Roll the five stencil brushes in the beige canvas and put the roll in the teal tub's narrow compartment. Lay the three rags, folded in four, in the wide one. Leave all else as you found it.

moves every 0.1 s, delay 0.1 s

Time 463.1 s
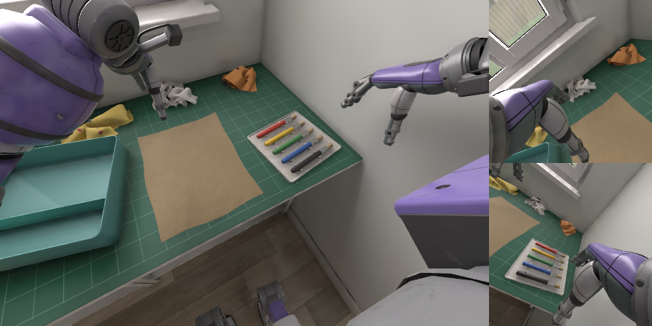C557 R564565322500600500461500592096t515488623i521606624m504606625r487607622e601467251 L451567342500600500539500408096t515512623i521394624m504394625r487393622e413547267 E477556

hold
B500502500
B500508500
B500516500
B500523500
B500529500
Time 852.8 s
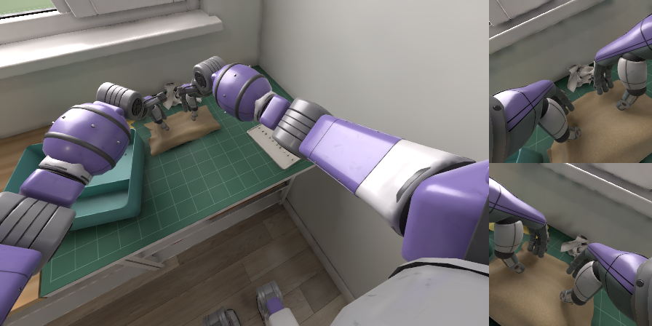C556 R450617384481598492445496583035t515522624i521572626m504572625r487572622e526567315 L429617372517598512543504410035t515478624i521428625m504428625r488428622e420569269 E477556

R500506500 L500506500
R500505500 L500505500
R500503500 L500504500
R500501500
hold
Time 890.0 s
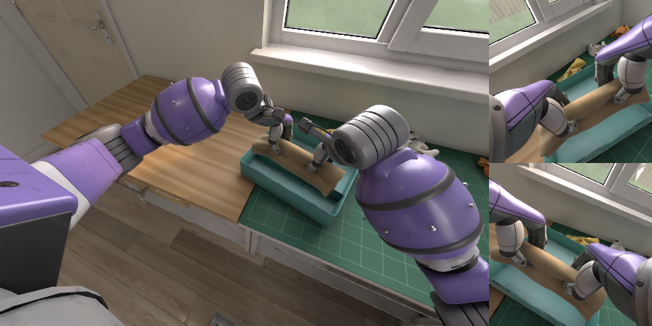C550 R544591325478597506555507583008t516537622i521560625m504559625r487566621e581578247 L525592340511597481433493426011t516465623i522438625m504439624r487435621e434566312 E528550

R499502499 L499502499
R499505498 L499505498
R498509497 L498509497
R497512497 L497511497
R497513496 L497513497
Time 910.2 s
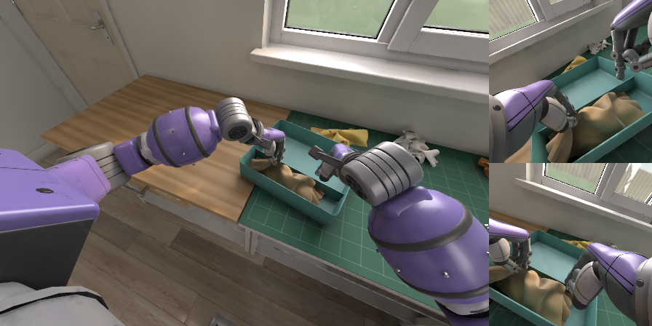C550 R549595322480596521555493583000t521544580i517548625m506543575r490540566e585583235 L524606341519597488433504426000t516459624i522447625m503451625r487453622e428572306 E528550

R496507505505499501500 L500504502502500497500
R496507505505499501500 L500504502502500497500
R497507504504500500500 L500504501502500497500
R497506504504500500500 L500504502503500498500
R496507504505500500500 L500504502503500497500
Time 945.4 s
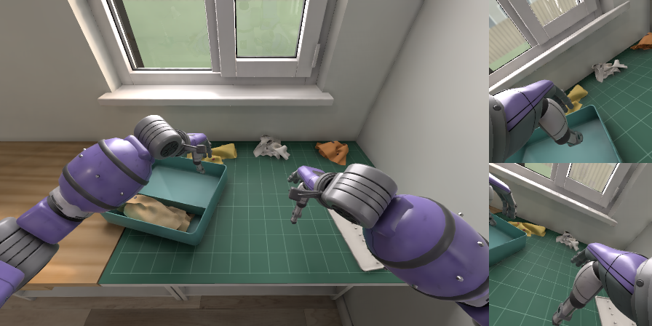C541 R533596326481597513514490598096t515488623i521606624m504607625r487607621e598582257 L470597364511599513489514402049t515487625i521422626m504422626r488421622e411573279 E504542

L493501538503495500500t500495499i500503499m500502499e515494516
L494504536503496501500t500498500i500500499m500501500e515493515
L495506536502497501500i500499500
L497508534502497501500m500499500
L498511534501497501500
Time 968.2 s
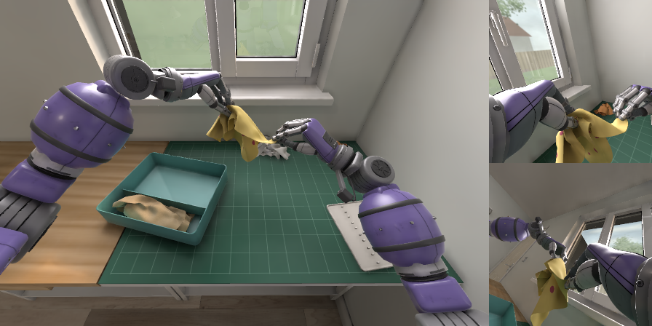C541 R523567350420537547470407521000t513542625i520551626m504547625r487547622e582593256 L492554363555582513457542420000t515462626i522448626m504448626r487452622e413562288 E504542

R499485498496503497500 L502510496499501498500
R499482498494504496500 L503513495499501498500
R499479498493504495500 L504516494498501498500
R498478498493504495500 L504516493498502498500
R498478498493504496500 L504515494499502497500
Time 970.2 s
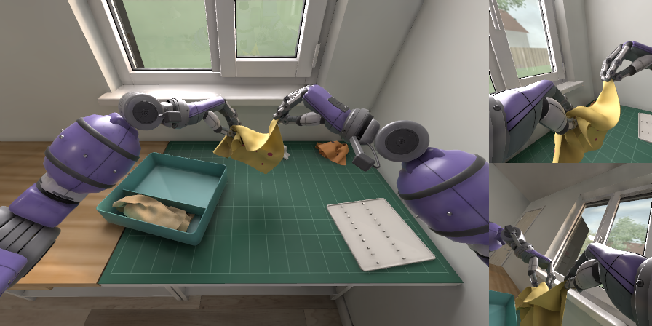C541 R522551348431556547462418543000t513542625i519551626m504547625r487547622e604572261 L495566358561579508456542421012t515465624i521440626m504436626r486434623e412569282 E504542

Lt500507500i500493500m500493500r501495498
Lm500499500
Lt500499500
hold
hold
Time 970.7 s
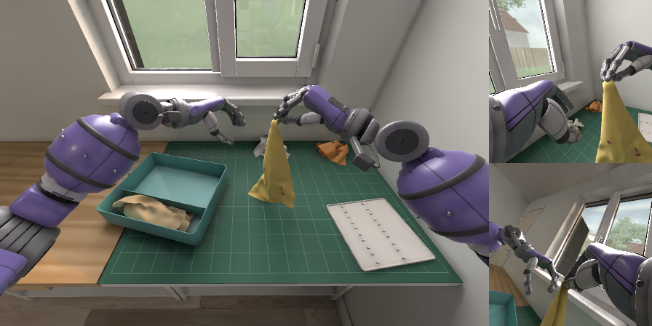C541 R522551348431556547462418543000t513542625i519551626m504547625r487547622e604572261 L495566358561579508456542421046t515484625i521423626m504423626r488422621e412569282 E504542

hold
hold
R501497499499501500500 L496499499499500499500
R503495498498502500500 L491498497498500498500
R504492497496503499500 L485498496497500498500
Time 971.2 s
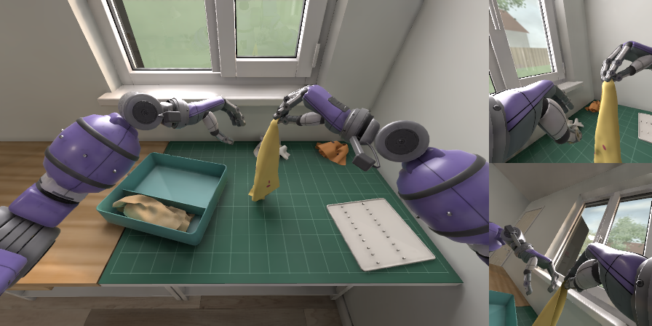C541 R522551348432556547463418544000t513542625i519551626m504547625r487547622e605571260 L495566358562578507456542420045t515483624i521423626m504423626r488422621e412569282 E504542

R505490497494503499500 L481498495496500497500
R506488496494504499500 L479497495496500496500
R507488496494504499500e509487499 L479497494496500496500
R506489496495504499500e507488499 L480499493495500496500
R506489496495504499500 L481503492494500495500
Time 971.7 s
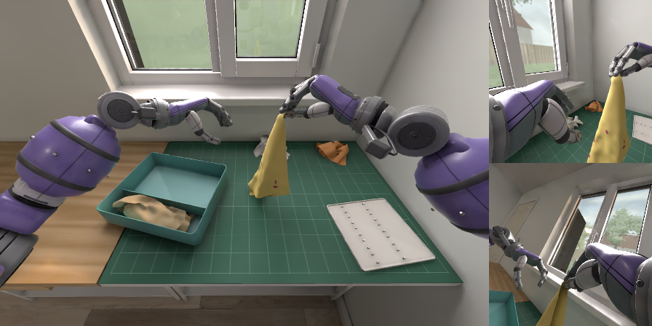C541 R525546346435561545464423553000t513542625i519551626m504547625r487547622e609566260 L486564355566575503459539418045t515483624i521423626m504423626r488422621e406569277 E504542

R504491497495504500500 L482506492494499494500
R503491497496504500500 L483510491494499493500
R502491497497503500500 L485512490493499492500
R503491497497503500500 L486513489493498492500
R503493497496504500500 L486514489493498492500
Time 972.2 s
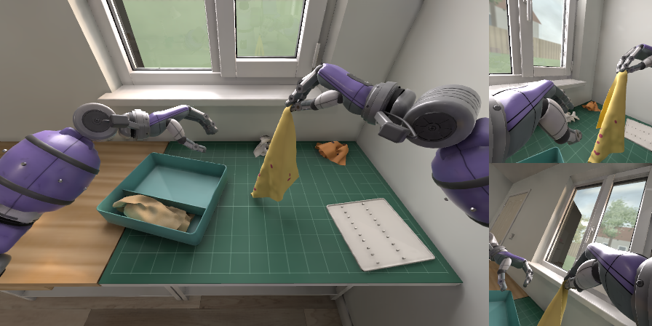C541 R527541345439565545468428561000t513542625i519551626m504547625r487547622e610563261 L477568350574567496464535413045t515483624i521423626m504423626r488422621e400571269 E504542

R502492497496504500500 L485514488493498492500
R501492497497504500500 L485514488493498492500
R502492498497504500500 L486513489494499493500
R502494498497503500500 L489511491495499494500
R501496499 L493508494496499496500
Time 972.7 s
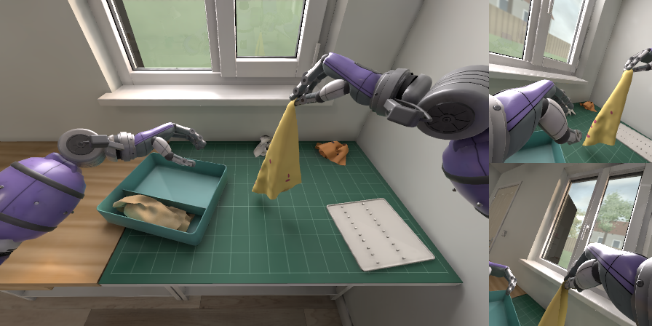C541 R529537343442568545472432568000t513542625i519551626m504547625r487547622e610561262 L470575344583555491472528408045t515483624i521423626m504423626r488422621e397575259 E504542

R500498499 L497504497
L499501499499500499500
hold
hold
hold
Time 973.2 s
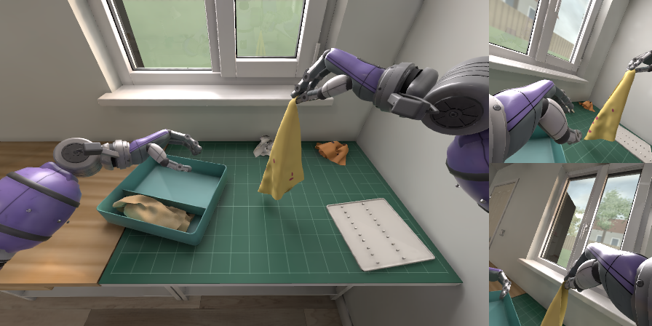C541 R529536343442569544473433569000t513542625i519551626m504547625r487547622e610560262 L468576342585551490474526407045t515483624i521423626m504423626r488422621e396576256 E504542

hold
hold
hold
hold
hold
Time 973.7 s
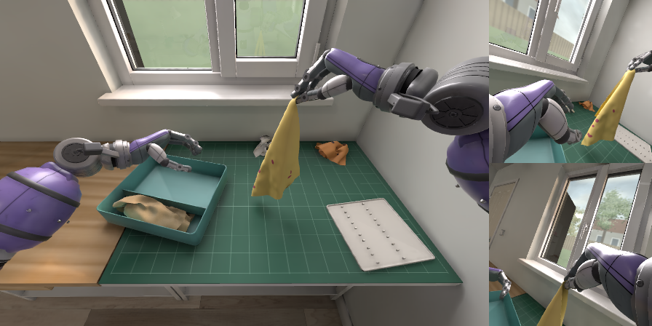C541 R529536343442569544473433569000t513542625i519551626m504547625r487547622e610560262 L468576342585551490474526407045t515483624i521423626m504423626r488422621e396576256 E504542

hold
hold
hold
hold
hold
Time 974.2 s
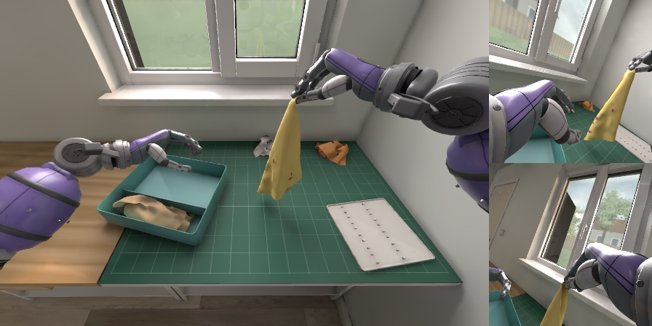C541 R529536343442569544473433569000t513542625i519551626m504547625r487547622e610560262 L468576342585551490474526407045t515483624i521423626m504423626r488422621e396576256 E504542

hold
hold
hold
hold
hold
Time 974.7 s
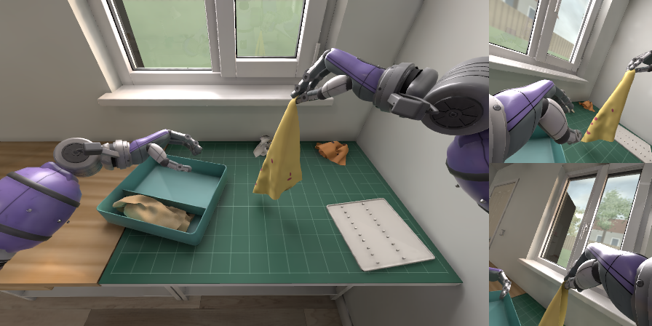C541 R529536343442569544473433569000t513542625i519551626m504547625r487547622e610560262 L468576342585551490474526407045t515483624i521423626m504423626r488422621e396576256 E504542

hold
hold
hold
hold
hold
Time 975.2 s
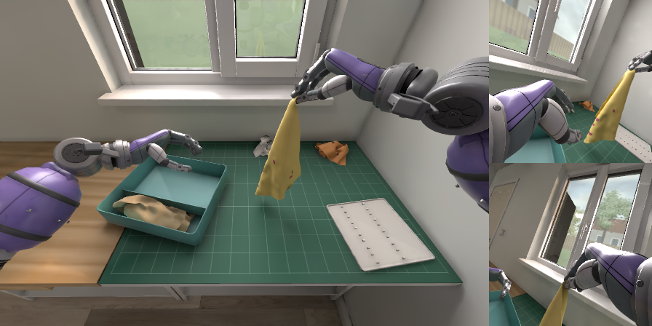C541 R529536343442569544473433569000t513542625i519551626m504547625r487547622e610560262 L468576342585551490474526407045t515483624i521423626m504423626r488422621e396576256 E504542

hold
hold
hold
hold
hold
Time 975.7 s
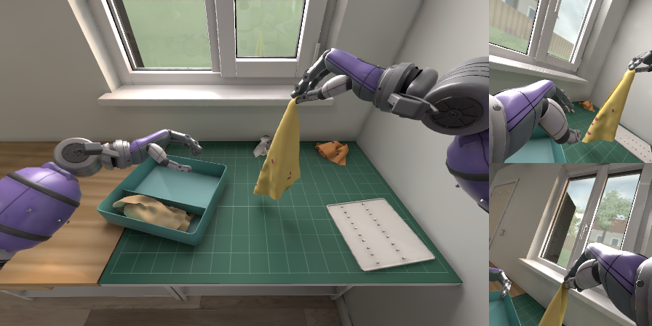C541 R529536343442569544473433569000t513542625i519551626m504547625r487547622e610560262 L468576342585551490474526407045t515483624i521423626m504423626r488422621e396576256 E504542

hold
hold
hold
hold
hold
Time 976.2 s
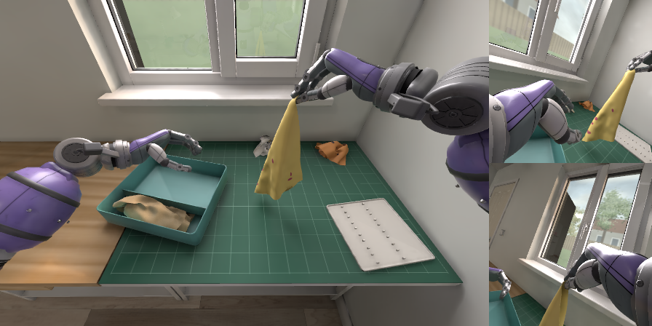C541 R529536343442569544473433569000t513542625i519551626m504547625r487547622e610560262 L468576342585551490474526407045t515483624i521423626m504423626r488422621e396576256 E504542

hold
hold
hold
hold
hold
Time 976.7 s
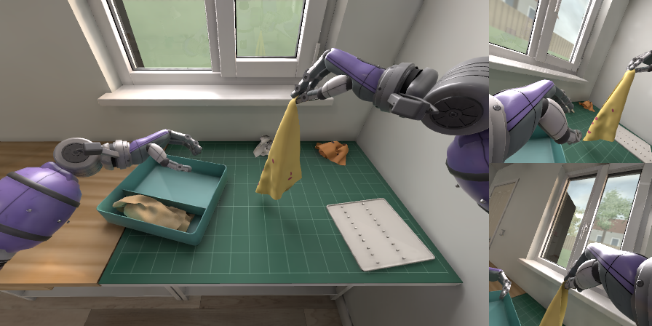C541 R529536343442569544473433569000t513542625i519551626m504547625r487547622e610560262 L468576342585551490474526407045t515483624i521423626m504423626r488422621e396576256 E504542

hold
hold
hold
hold
hold
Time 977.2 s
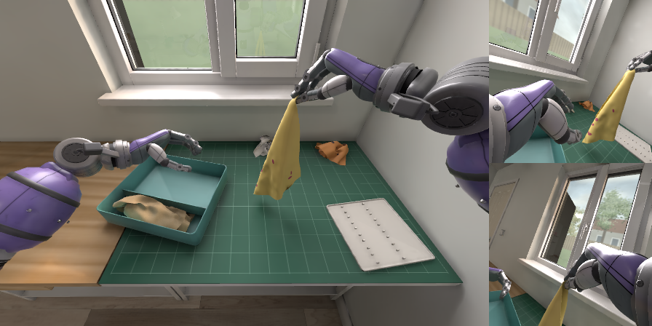C541 R529536343442569544473433569000t513542625i519551626m505547625r487547622e610560262 L468576342585551490474526407045t515483624i521423626m504423626r488422621e396576256 E504542

hold
hold
hold
hold
hold
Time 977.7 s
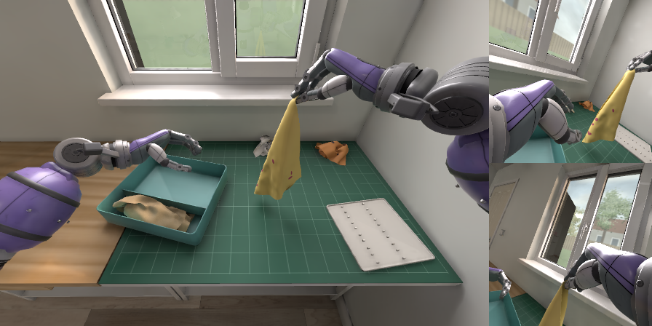C541 R529536343442569544473433569000t513542625i519551626m504547625r487547622e610560262 L468576342585551490474526407045t515483624i521423626m504423626r488422621e396576256 E504542

hold
hold
hold
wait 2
R500499500500499500500 L501501501i500501500m500501500r500503500
R499499500500497500500 L502501501499499500500t500495499i500504499m500502499
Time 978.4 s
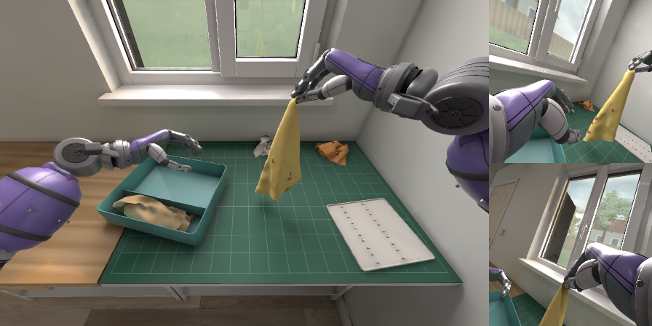C541 R529536343442569544473433569000t513542625i519551626m504547625r487547622e610560262 L468576342585551490474526407045t515483624i521423626m504423626r488422621e396576256 E504542

R498499499500494500500 L504502501498499499500t500498500i500502500m500502500r500502500
R497499498499492500500 L504501501497499498500t500496500i500503500m500502500
R497498498500491500500 L505502502497499498500t500492499i500505500m500503500
R497498499500491500500 L505502502497498498500t500500501i500499500m500501500
R497498499500491500500 L505503502497498499500t500502500i500498500
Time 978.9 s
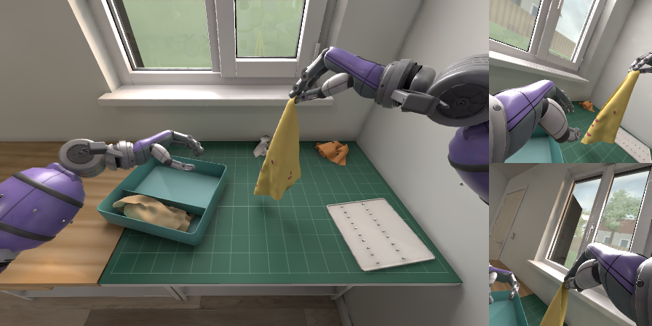C541 R528536342438569538466433566000t513542625i519551626m504547625r487547622e611559263 L470577343587549490476523406036t515478624i521428625m504426625r488425621e397576257 E504542

R496498498500491500500 L505502502496498499500m500499500
R496498498500491500500 L505502502497499498500t500502500
R497498499500491500500e497498506 L506502501497499498500
R497498499500491500500 L506503501497498498500
R497498498500491500500 L505502502497498499500
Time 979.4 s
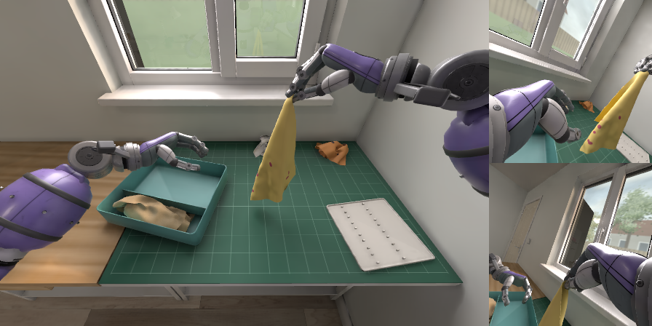C541 R526535341433569527455433559000t513542625i519551626m504547625r487547622e609558266 L473578344588546489479518404040t515481624i521426625m504426625r488425621e398577258 E504542

R496498498500491500500 L505502502497498498500
R496498499500491500500 L505502502497498498500
R496498499500491500500 L505503501496499498500
R497498499500491500500 L505502502496499499500
R496498498500491500500 L505502502497498499500
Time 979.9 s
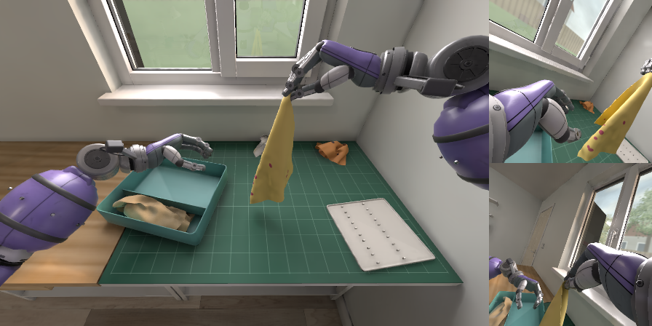C541 R524533340429569516446433551000t513542625i519551626m504547625r487547622e605559270 L475579344590542489482513402040t515481624i521426625m504426625r488425621e399577259 E504542

R496498498500491500500 L506502502497498498500
R496498499500492500500 L506502501497499498500
R496498499500491500500 L505502502497499498500
R496499498500491500500 L505502502497498499500
R496498498500491500500 L505502502497498499500
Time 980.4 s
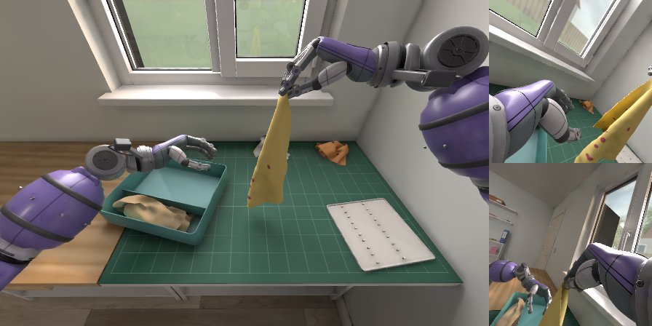C541 R522532338427569505439433542000t513542625i519551626m505547625r487547622e600559275 L478580345591539489485508401040t515481624i521426625m504426625r488425621e400578260 E504542

R497498499500492500500 L505502501497498498500
R496498499500491500500 L505502501497498498500
R496498499500491499500 L505503502497499498500
R496498499500491499500 L505502502497499499500
R497499499499493500500 L504502501497499499500
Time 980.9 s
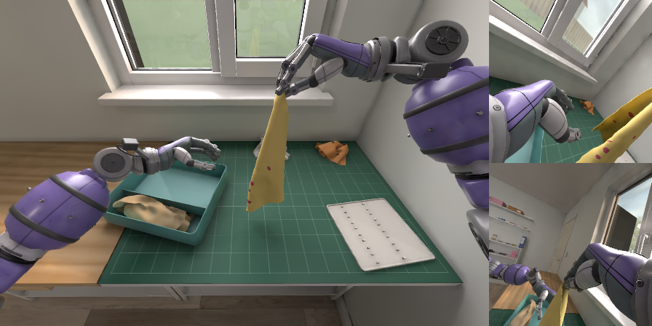C541 R520531337428569493433433531000t513542625i519551626m505547625r487547622e595557280 L481581346593536490488503401040t515481624i521426625m504426625r488425621e401579261 E504542

R498499499500495500500 L503500500498499499500
Le498498501
L501500500
hold
hold
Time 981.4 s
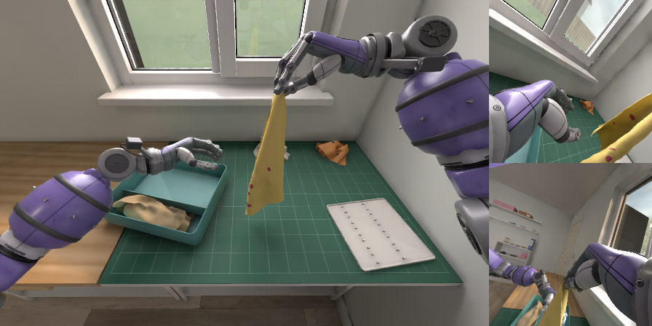C541 R519531336429569487430433526000t513542625i519551626m505547625r487547622e592556283 L482581347593534490490500401040t515481624i521426625m504426625r488425621e401578261 E504542

hold
hold
hold
hold
hold
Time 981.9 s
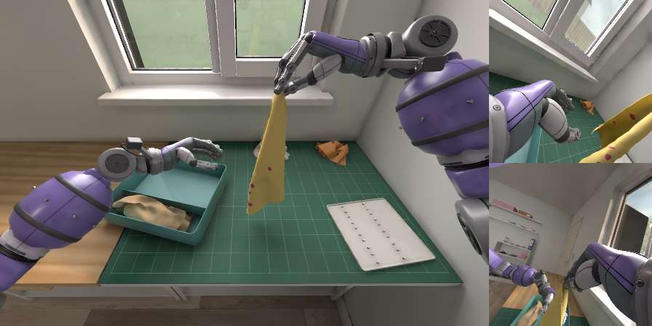C541 R519531336429569487430433526000t513542625i519551626m505547625r487547622e592556283 L482581347593534490490500401040t515481624i521426625m504426625r488425621e401578261 E504542

hold
hold
hold
hold
hold
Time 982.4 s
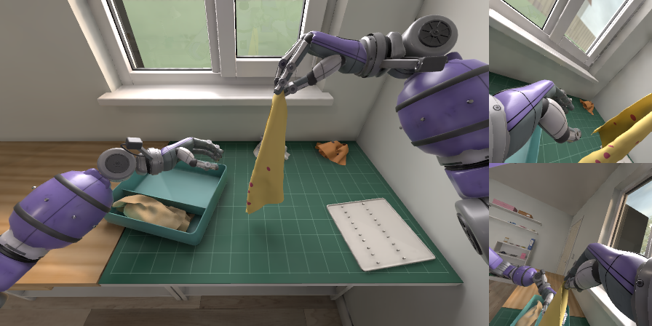C541 R519531336429569487430433526000t513542625i519551626m505547625r487547622e592556283 L482581347593534490490500401040t515481624i521426625m504426625r488425621e401578261 E504542

hold
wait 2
L504501499
L508503498
L514505497
L518506496
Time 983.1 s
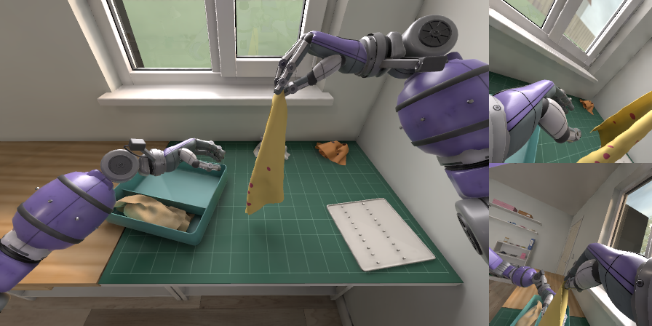C541 R519531336429569487430433526000t513542625i519551626m505547625r487547622e592556283 L485582346593534490490500401040t515481624i521426625m504426625r488425621e401579262 E504542

L519506496
L520506495
L519506495
L518506496
L516505497
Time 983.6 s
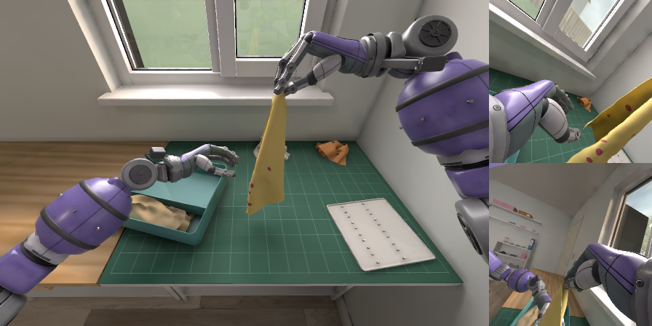C541 R519531336429569487430433526000t513542625i519551626m505547625r487547622e592556283 L494585344593534490490500401040t515481624i521426625m504426625r488425621e405581263 E504542

L512503497
L506501498
hold
hold
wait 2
L502501500500499500500
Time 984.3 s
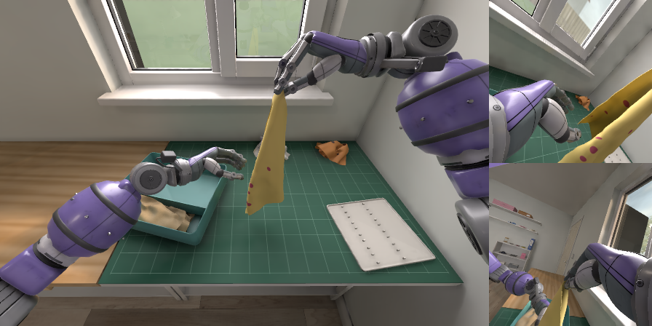C541 R519531336429569487430433526000t513542625i519551626m505547625r487547622e592556283 L499586343593534490490500401040t515481624i521426625m504426625r488425621e407583264 E504542

L504501500500498499500
L507501500500498498500
L509502499500497498500
L510502499500497498500
L511502499500497498500
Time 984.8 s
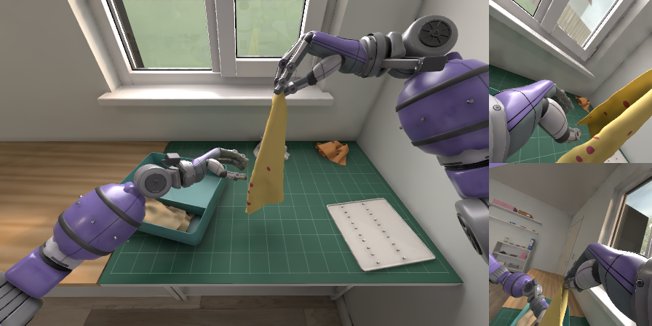C541 R519531336429569487430433526000t513542625i519551626m505547625r487547622e592556283 L501587343594532493493500400040t515481624i521426625m504426625r488425621e409585263 E504542

L511501499500497498500
L510501499500497498500
L510501499500497498500e509507497
L510502499500496498500e510508497
L510502499500496498500e512510496
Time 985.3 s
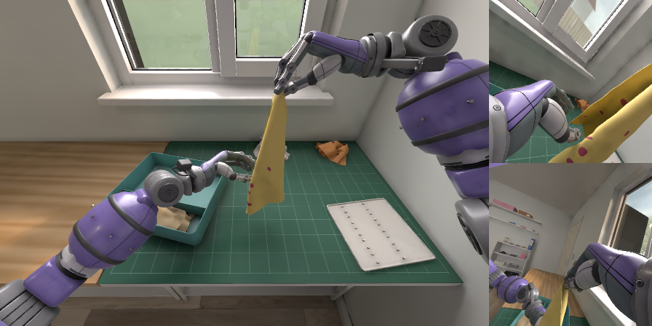C541 R519531336429569487430433526000t513542625i519551626m505547625r487547622e592556283 L507588343596529498498500400040t515481624i521426625m504426625r488425621e414589262 E504542

L510502499500497498500e514511495
L508500500500498499500
L506500500500498499500
hold
hold
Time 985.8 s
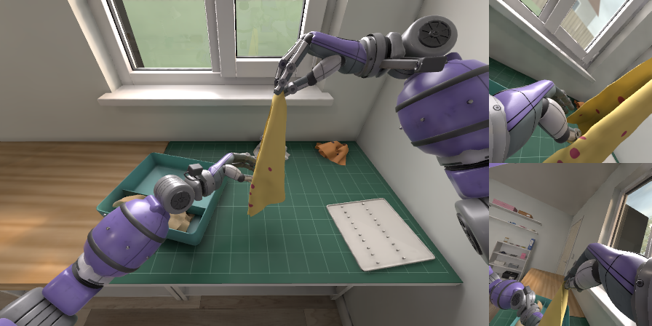C541 R519531337429569487430433526000t513542625i519551626m505547625r487547622e592556283 L511588343596526503503500400040t515481624i521426625m504426625r488425621e420594260 E504542

L500500500
hold
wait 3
Lt500496500i500503500m500503500r500503500
Lt500495500i500505500m500505500r500505500
Lt500495500i500505500m500505500
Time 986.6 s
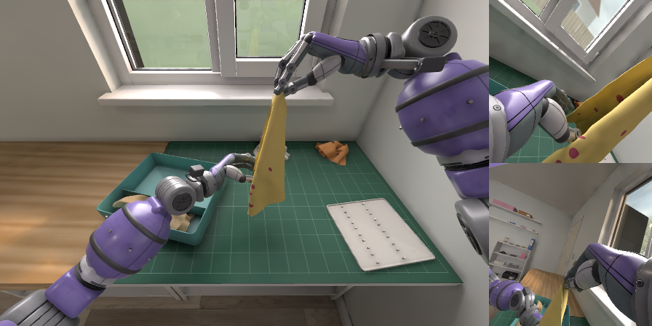C541 R519531337429569487430433526000t513542625i519551626m505547625r487547622e592556283 L512588343596526504504500400039t515480624i521426625m504426625r488425621e420595259 E504542

Lt500495500i500505500m500505500r500505500
Lt500496500i500505500m500505500r500504500
Lt500496500i500505500m500505500r500504500
Lt500496500i500505500m500505500r500504500
Lt500495500i500505500m500505500r500504500
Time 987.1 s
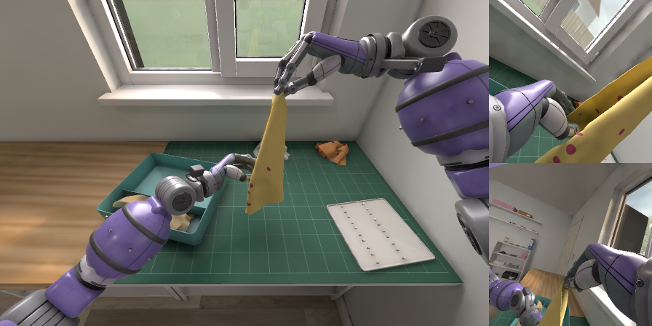C541 R519531337429569487430433526000t513542625i519551626m505547625r487547622e592556283 L512588343596526504504500400023t515473625i521435625m504435625r488433621e420594259 E504542

Lt500496500i500505500m500505500r500504500
Lt500495500i500505500m500505500r500504500
Lt500495500i500506500m500505500r500504500
Lt500495500i500506500m500505500r500504500
Lt500495500i500506500m500505500r500504500
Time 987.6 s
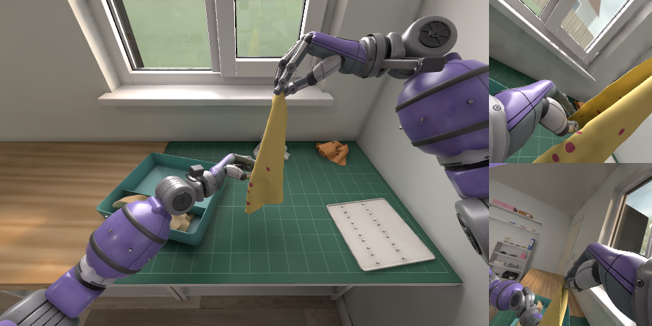C541 R519531337429569487430433526000t513542625i519551626m505547625r487547622e592556283 L512588343596526504504500400008t515466625i521442626m504442626r488439621e420594259 E504542

Lt500495500i500505500m500505500r500504500
Lt500495500i500506499m500506500r500505500
Lt500494500i500506499m500506500r500505500
Lt500492499i500506498m500505499r500505500
Lt500494499i499504499m500502499r500506500
